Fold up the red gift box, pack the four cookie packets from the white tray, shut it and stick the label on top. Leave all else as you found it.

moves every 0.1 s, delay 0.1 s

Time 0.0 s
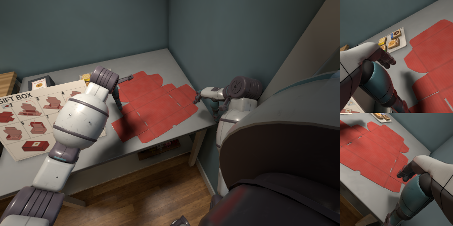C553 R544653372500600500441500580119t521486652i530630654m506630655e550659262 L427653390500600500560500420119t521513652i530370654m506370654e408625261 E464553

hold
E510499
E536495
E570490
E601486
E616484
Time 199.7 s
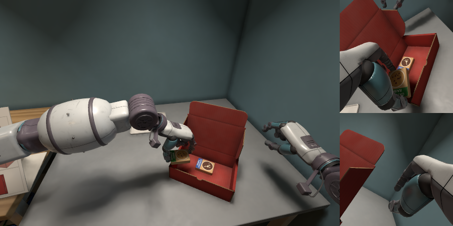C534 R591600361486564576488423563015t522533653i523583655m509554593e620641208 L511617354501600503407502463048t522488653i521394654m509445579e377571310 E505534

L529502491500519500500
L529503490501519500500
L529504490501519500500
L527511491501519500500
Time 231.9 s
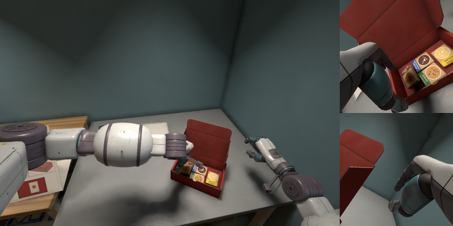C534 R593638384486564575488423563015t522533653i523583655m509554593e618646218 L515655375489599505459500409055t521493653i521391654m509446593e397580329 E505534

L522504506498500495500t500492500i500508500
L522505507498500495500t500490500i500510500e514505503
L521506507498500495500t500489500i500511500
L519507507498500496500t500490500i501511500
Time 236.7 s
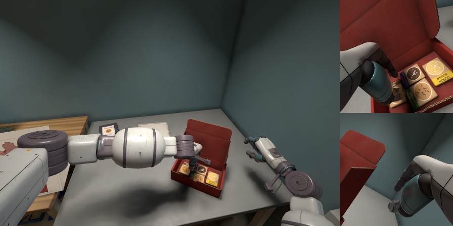C534 R593638384485568572485427566017t522532653i523584655m509554593e581662227 L531663381500600500459500409017t522468653i523415654m508446593e408588330 E505534

R503497497483490495500t500489500i499511500 L502446497t500499500i500501500e496472507
R502497497483490495500t500490500i499509500 L502445497t500495499i500504499m500500498e497472507
R502496498483490495500 L501445498t501489498i502510498m500500496e498472507
R501497498483490495500 L501446498t500502501i500498501m500500501e499472507
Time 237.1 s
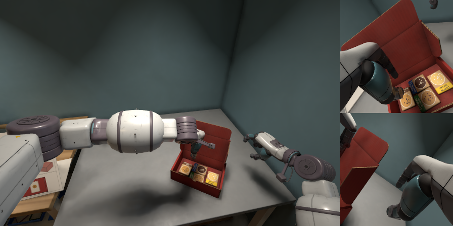C534 R593638383483583552470445578036t521520654i522597655m509554593e599655234 L531641381500600501459501409011t522463652i523419654m508446591e406577334 E505534

R502496498484490495500 L502445498i499496501e499471507
R502496498484491495500 L502445498i499495501e500471506
R502496498483491496500 L503446500e502471506
R501495498483490496500 L506448507t500501500e507472507
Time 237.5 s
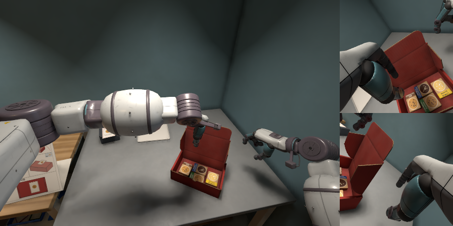C534 R594637381484594530456466583038t521518654i521598655m509554593e613646243 L531619380500600500459500409015t522467654i523417654m508446592e405565336 E505534

R501497498483490495500 L510455515e513475508
R501498499483490495500 L517471528e522484509
R501497500484490495500 L522486538499500501500e529491510
R501498500484490495500 L524499543e533497510
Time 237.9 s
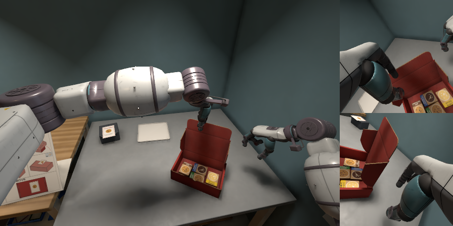C534 R594637379489599505443489581038t521518654i521598655m509554593e622636256 L537603388500600500459500409015t522467653i523417654m508446593e410556340 E505534

R501499499485491496500 L523503542499500500500e532500508
R500497499490495497500 L514501527
L505500511
R499500498499500500500
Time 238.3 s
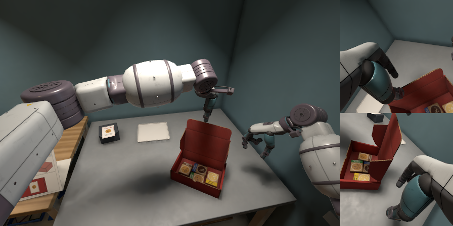C534 R595636378495599488435506576038t521518654i521598655m509554593e625628266 L544603401499600497459497409015t522467653i523417654m508446593e422555342 E505534

hold
hold
hold
hold
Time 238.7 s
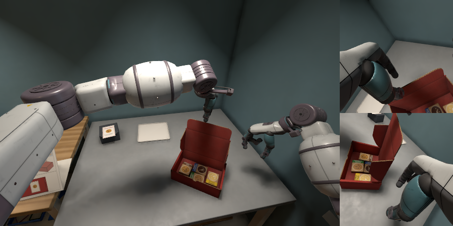C534 R595636378494599487435506576038t521518654i521598655m509554593e625628267 L544603401499600499459498409015t522467653i523417654m508446593e422555343 E505534

R500498501 L501501501
R500497501
L500501500
hold
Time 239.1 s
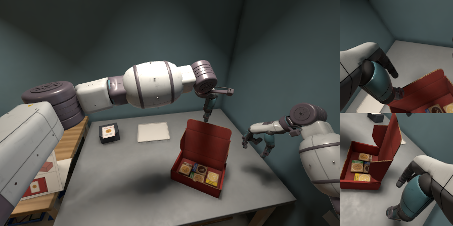C534 R595636378494599487435506576038t521518654i521598655m509554593e625627267 L544604401499600499459498409015t522467653i523417654m508446593e423555343 E505534

hold
hold
R495504512499493502500 L499511497501500500500
R490508524497485505500 L497522494502500499500
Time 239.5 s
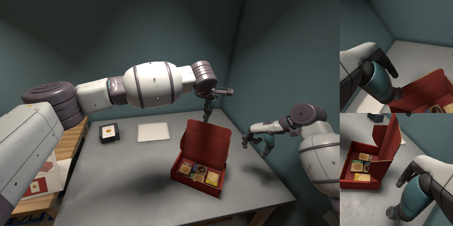C534 R595636379494599487434506575038t521518654i521598655m509554593e625627267 L544604401499600499459499409015t522467653i523417654m508446593e422555343 E505534

R487511532496482506500 L497530496
R487510531496483506500 L498526500
R491506520498489504500 L500515500e500505500
L501505499
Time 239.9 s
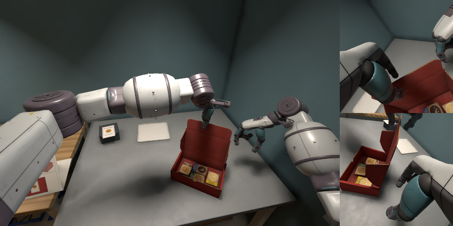C534 R590640390490597480418503557038t521518654i521598655m509554593e620622281 L543615399500600500459500409015t522467653i523417654m508446593e421561341 E505534

hold
R501498498
hold
hold
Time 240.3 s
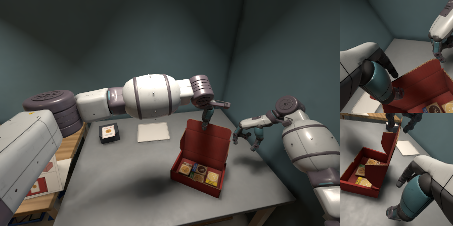C534 R589640391490598480417503556038t521518654i521598655m509554593e618621285 L543614400500600501459501409015t522467653i523417654m508446593e420561342 E505534

hold
R499501501 L499500501
L499499500
hold
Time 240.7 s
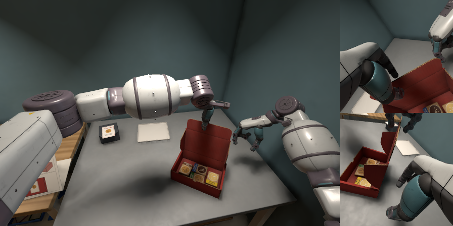C534 R589640390490597480417503556038t521518654i521598655m509554593e618621284 L543615400500600500459500409015t522467653i523417654m508446593e420561341 E505534

hold
hold
R490504514498493502500 Lt500497500
R479508527497486505500 Lt500494500i500503501
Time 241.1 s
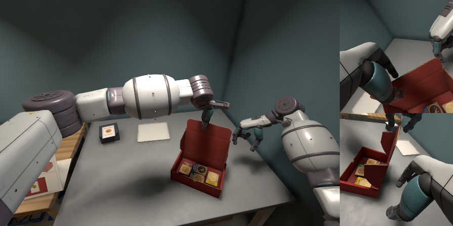C534 R589640391490597480417503556038t521518654i521598655m509554593e618621285 L543615400500600500459500409015t522467653i523417654m508446593e420561341 E505534

R464507533496486505500
R456505530496491503500 L498502502t499495500i500504500
R449501524497496502500 Lt500495500i501506500
R448499520498499502500 Lt500495500i501507500
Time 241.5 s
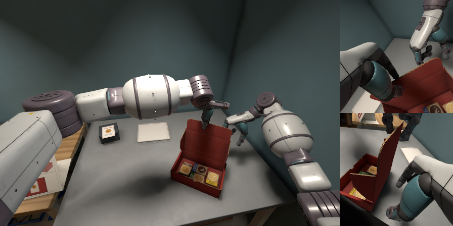C534 R574643402488595472409500541038t521518654i521598655m509554593e607614300 L543615400500600500459500409007t521460654i523421655m508446593e420561341 E505534

R448499518498500501500 Lt500495500i501506500
R451499517498500501500 L500500499502500500500t500495500i501507500
R467499511 L498502497507500497500t500495500i501506500
L496502493512500494500t500495500i501506500
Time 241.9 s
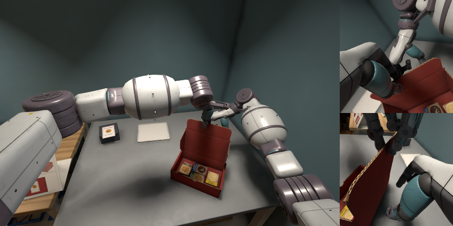C534 R553642409486594469409500541038t521518654i521598655m509554593e594611310 L543615400500600502459502409000t522454654i525429656m508446593e420561341 E505534

R500501500 L495502490515500493500t499495500i500506500
L496500488516500493500t500492497i501509497m500500499
L496502489516500493500t502484493i503518492m500501496e479518489
L495504489517500492500t503476489i504523489e480521488
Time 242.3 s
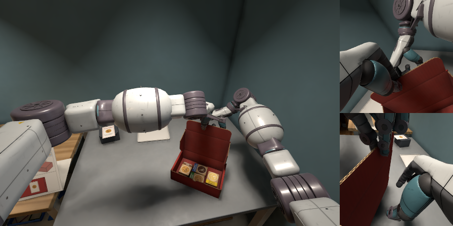C534 R552642410486594469409500541038t521518654i521598655m509554593e592610311 L541615397510597523460525412000t521453654i525434655m508446592e412567338 E505534

L495505490518500492500i504520490m500500496e481525487
L495507489518500492500t502477491i502523490m500500496e482531485
L495508489518501492500i499524490m500500496e484534484
L495509489518501491500t500479492i499525489m500500496e485535482
